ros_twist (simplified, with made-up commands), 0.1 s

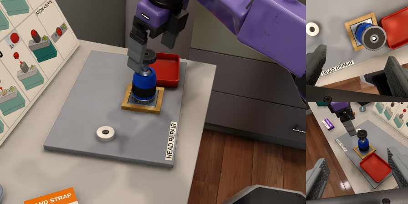R 381 -63 310, 43 75 -50, 87 -49 2, 94. L 492 173 172, 14 -14 -98, -49 -87 5, 94. Base. Camera 415 803 570, 8 -77 -64, -99 -16 6

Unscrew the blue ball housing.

right_twist: {linear: {x: 0.000, y: 0.000, z: 0.000}, angular: {x: 0.00, y: 0.00, z: 0.00}}
right_gripper: {position: 0.094}
left_twist: {linear: {x: 0.041, y: -0.085, z: -0.005}, angular: {x: 0.46, y: 0.21, z: -1.80}}
left_gripper: {position: 0.094}
cmd_vel: {linear: {x: 0.000, y: 0.000}, angular: {z: 0.00}}
